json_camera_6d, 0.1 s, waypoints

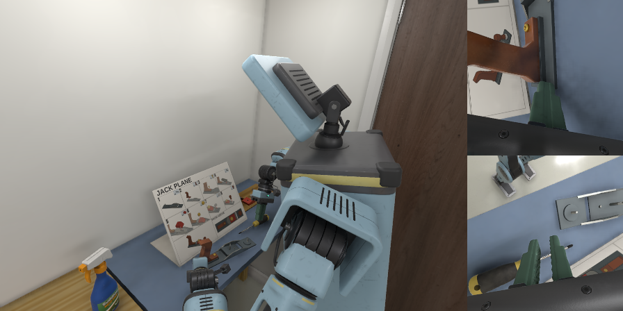R 117 283 1167, -20 98 -3, -70 -17 -70, 14. L -128 423 945, -18 24 95, 6 97 -23, 0. Base. Camera 760, 6 -93 -36
{"right": {"position": [0.117, 0.283, 1.167], "rotation": [0.688, 0.119, -0.716, -0.697, -0.167, -0.697], "gripper": 0.014}, "left": {"position": [-0.128, 0.423, 0.945], "rotation": [0.982, -0.015, 0.190, 0.060, 0.971, -0.233], "gripper": 0.000}, "base": [0.000, 0.000, 0.000]}

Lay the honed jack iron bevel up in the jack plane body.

{"right": {"position": [0.136, 0.260, 1.226], "rotation": [0.474, 0.020, -0.880, -0.845, -0.272, -0.461], "gripper": 0.014}, "left": {"position": [-0.128, 0.425, 0.945], "rotation": [0.982, -0.031, 0.187, 0.075, 0.970, -0.232], "gripper": 0.000}, "base": [0.000, 0.000, 0.000]}
